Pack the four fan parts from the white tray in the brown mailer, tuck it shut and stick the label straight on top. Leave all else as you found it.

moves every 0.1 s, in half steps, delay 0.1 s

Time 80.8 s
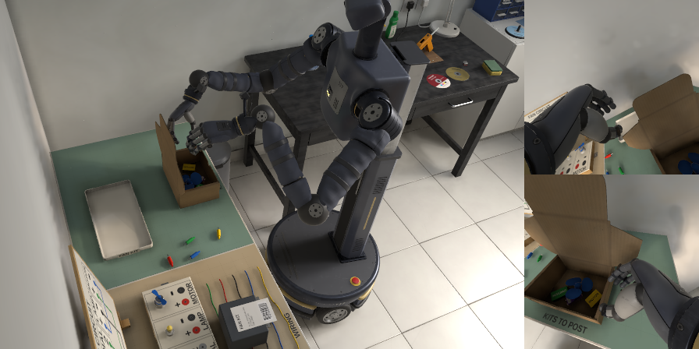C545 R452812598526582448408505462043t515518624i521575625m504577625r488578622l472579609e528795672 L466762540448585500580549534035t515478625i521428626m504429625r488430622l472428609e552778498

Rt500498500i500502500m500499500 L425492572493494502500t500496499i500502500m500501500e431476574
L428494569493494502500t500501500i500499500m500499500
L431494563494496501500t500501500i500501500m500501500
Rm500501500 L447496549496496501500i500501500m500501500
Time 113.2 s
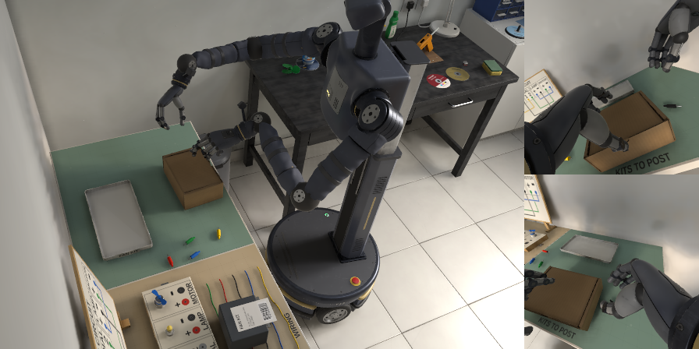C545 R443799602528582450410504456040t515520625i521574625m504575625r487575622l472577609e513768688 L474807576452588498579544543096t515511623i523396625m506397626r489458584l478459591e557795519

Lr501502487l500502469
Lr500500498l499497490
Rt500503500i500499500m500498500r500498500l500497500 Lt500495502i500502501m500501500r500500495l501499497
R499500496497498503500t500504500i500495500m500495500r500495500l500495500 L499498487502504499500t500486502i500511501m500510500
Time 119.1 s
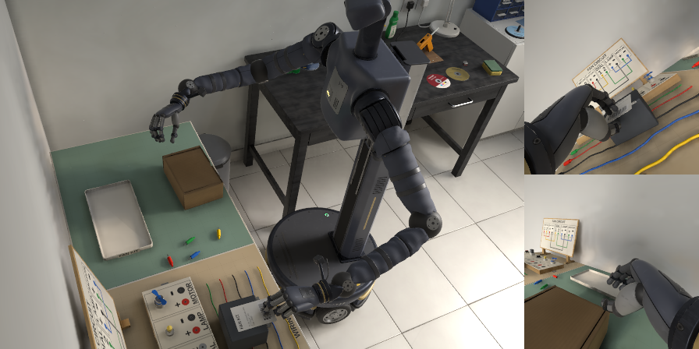C545 R438802586504568427430450449030t515524625i521569625m504570625r487570622l472572609e519786675 L530821432433570475565572525015t515468624i524438625m506438625r490460566l478461560e643783488

Lt500497500i500504500m500504500
Lt499497500i500504500m500504500
Lt499497500i500505500m500500501
Lt500497500i500505500m500499500
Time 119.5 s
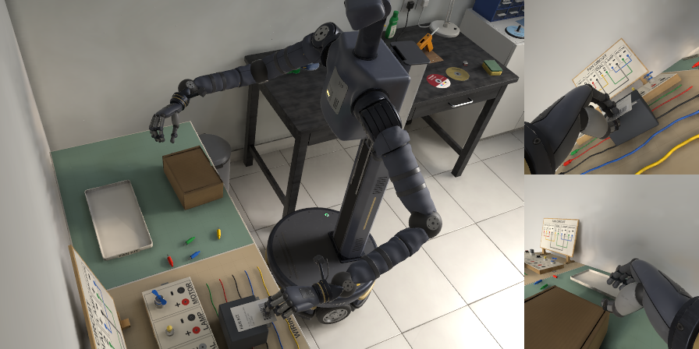C545 R438802586504568427430450449030t515524625i521569625m504570625r487570622l472572609e519786675 L530821432433570475565572524009t515466624i524443625m506441626r490460566l478461560e643783488

Lt500496500i500501500
Lt500499499i500502499m500502499
Lt500492497i499505498m500505498r500500499l500500499
Lt500493498r500500497l500500498
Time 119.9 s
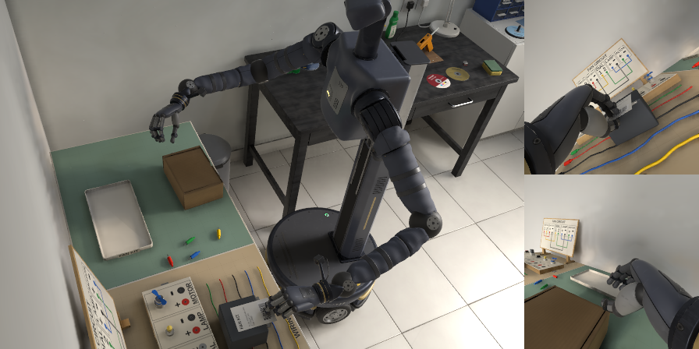C545 R438802586504568427430450449030t515524625i521569625m504570625r487570622l472572609e519786675 L531821432433570475565572525007t515465624i524444626m506442625r490460566l478461559e643783488

Ll501500497
Lr500500497
R500500500 Lt501495499
Lr500499499l500499499
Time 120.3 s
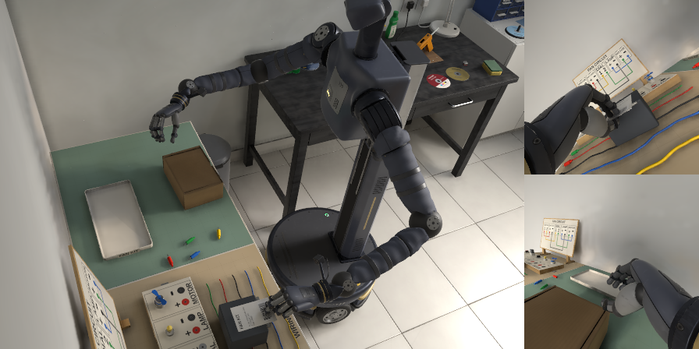C545 R438802586504568427430450449030t515524625i521569625m504570625r487570622l472572609e519786675 L531821432432569475565572524005t515463624i524444625m507442625r490460562l479461557e643783488

L498500500t501494498i499506498m499504499r500499499l500499499
L498498500t501492497m499505498r500499498l500499499
L496490499t501491497i498507498l500500499
L494484499t501491497m500505498l500500498
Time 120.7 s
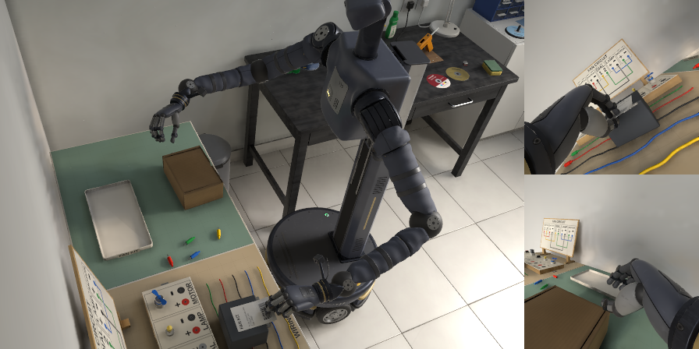C545 R439802586504568427430450449030t515524625i521569625m504570625r487570622l472572609e519786675 L530820432432570475565572525001t515461623i524445625m506445624r490459561l479460555e643782488

L492476498i498508497r500500498
L490472498t501492498i498508497m500503499r500499498
L489468495t502491497i498508497m500504499l500499499
L487464495t502491497i498508497r500499499
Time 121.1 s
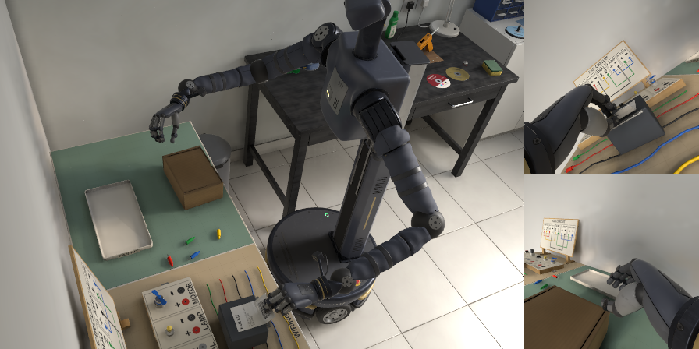C545 R438802586504568427430450449030t515524625i521569625m504570625r487570622l472572609e519786675 L528814431433570476565572525000t515458622i523447625m506447624r490458559l478459553e643779485

L486462497t502489496i498510496m500505498r500500499l500499499
L486462497t502488495m500505497r500500498
L485460494t502487495m499506497l501500499
L485456494t501490496i499508497m499505497r499499498l500500499
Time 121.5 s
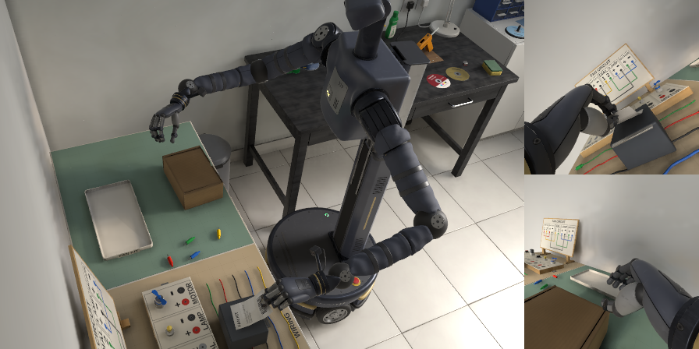C545 R438802586504568427430450449030t515524625i521569625m504570625r487570622l472572609e519786675 L525806430433570476565572524000t515458622i523448625m506447624r490458557l478459552e643774481

L489454495t501493498i499506498m500504499
L492450498
L494448507m500504498
L493448521t501491497m499505497l501500499
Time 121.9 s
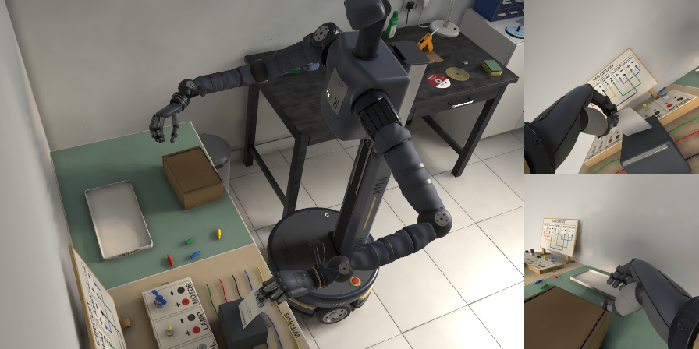C545 R438802586504568427430450449030t515524625i521569625m504570625r487570622l472572609e519786675 L523796430433570476565572525000t515459623i523449625m506447624r489457556l478458551e644767477

L483458543
L467472568500498500500
L452482585
L446488596500498500500
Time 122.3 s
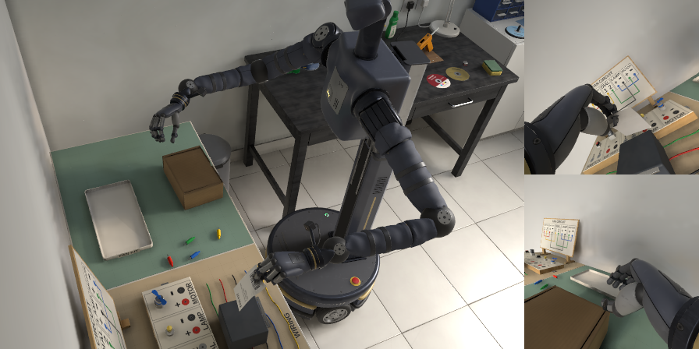C545 R439802586504568427430450449030t515524625i521569625m504570625r487570622l472572609e519786675 L517789443433570475565572525000t515458623i523448625m506447624r489457556l478458551e643769478

L445492600500496500500i499507497e462552511
L446494602t500492497e454554513
L448496603500498502500t501490496i499508497e449556516
L450500603500498502500t501488495i498508497m500506497
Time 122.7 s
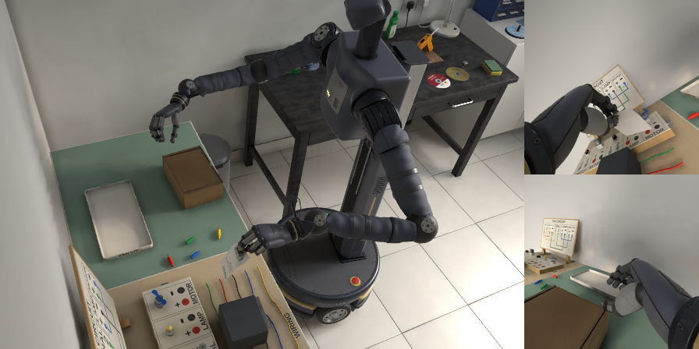C545 R438802586504568427430450449030t515524625i521569625m504570625r487570622l472572609e519786675 L505788464434570473564572527000t515458623i524449625m506447624r489457556l478458551e633781481

L450500603500498500500t500490496i498507497
L450500603500498500500t500488496
L452500604500498500500t501486495i498508497m500507497
L452500604500498500500t500489496i498507497m500506497e421562555
